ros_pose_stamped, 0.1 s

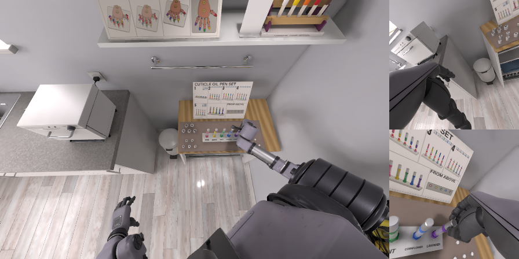R 283 -507 149, 0 0 -100, 38 -92 0, 13, tips 15 33 124, 22 62 126, 5 59 126, -12 43 56, -28 40 50. L 300 260 230, 0 0 -100, -97 26 0, 96, tips 15 12 123, 26 -105 124, 5 -106 125, -16 -106 122, -40 -102 103. Base. Camera 206 -37 960, 31 -25 -92, -63 -78 0
right_pose: {position: {x: 0.2825, y: -0.5069, z: 0.1492}, orientation: {x: -0.981, y: -0.194, z: 0.001, w: 0.001}}
right_gripper: {position: 0.0127}
right_thumb: {thumb_x: 0.0150, thumb_y: 0.0327, thumb_z: 0.1243}
right_index: {index_x: 0.0218, index_y: 0.0617, index_z: 0.1255}
right_middle: {middle_x: 0.0050, middle_y: 0.0591, middle_z: 0.1257}
right_ring: {ring_x: -0.0118, ring_y: 0.0427, ring_z: 0.0557}
right_little: {little_x: -0.0278, little_y: 0.0402, little_z: 0.0505}
left_pose: {position: {x: 0.3002, y: 0.2598, z: 0.2300}, orientation: {x: 0.610, y: -0.793, z: 0.000, w: 0.001}}
left_gripper: {position: 0.0960}
left_thumb: {thumb_x: 0.0150, thumb_y: 0.0120, thumb_z: 0.1231}
left_index: {index_x: 0.0259, index_y: -0.1054, index_z: 0.1244}
left_middle: {middle_x: 0.0050, middle_y: -0.1062, middle_z: 0.1253}
left_ring: {ring_x: -0.0161, ring_y: -0.1063, ring_z: 0.1217}
left_little: {little_x: -0.0397, little_y: -0.1020, little_z: 0.1032}
base: {forward: 0.0000, left: 0.0000, turn_left: 0.000}

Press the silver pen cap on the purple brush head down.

right_gripper: {position: 0.0238}
right_thumb: {thumb_x: 0.0150, thumb_y: 0.0262, thumb_z: 0.1244}
right_index: {index_x: 0.0227, index_y: 0.0688, index_z: 0.1255}
right_middle: {middle_x: 0.0050, middle_y: 0.0676, middle_z: 0.1252}
right_ring: {ring_x: -0.0117, ring_y: 0.0418, ring_z: 0.0581}
right_little: {little_x: -0.0277, little_y: 0.0397, little_z: 0.0524}
left_pose: {position: {x: 0.3002, y: 0.2598, z: 0.2299}, orientation: {x: 0.610, y: -0.793, z: 0.000, w: 0.001}}
left_thumb: {thumb_x: 0.0150, thumb_y: 0.0119, thumb_z: 0.1231}
